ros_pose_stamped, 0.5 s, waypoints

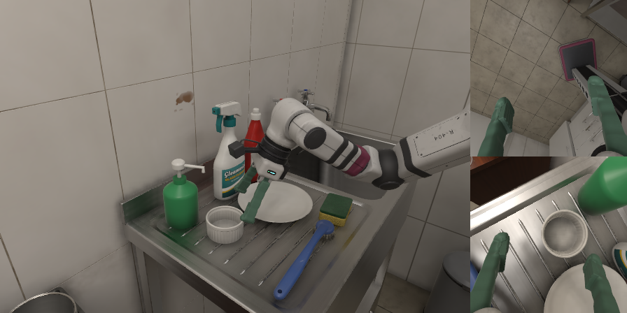R 511 -381 106, 43 0 -90, 1 -100 1, 100. L 271 287 371, 0 0 -100, 0 -100 0, 100. Camera 594 198 499, -10 -89 -44, -99 10 1
right_pose: {position: {x: 0.5106, y: -0.3810, z: 0.1058}, orientation: {x: 0.976, y: 0.006, z: 0.219, w: 0.001}}
right_gripper: {position: 0.1000}
left_pose: {position: {x: 0.2707, y: 0.2874, z: 0.3712}, orientation: {x: -1.000, y: 0.000, z: 0.000, w: 0.000}}
left_gripper: {position: 0.1000}

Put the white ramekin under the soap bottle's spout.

right_pose: {position: {x: 0.5143, y: -0.3687, z: 0.1031}, orientation: {x: 0.974, y: -0.001, z: 0.225, w: 0.000}}
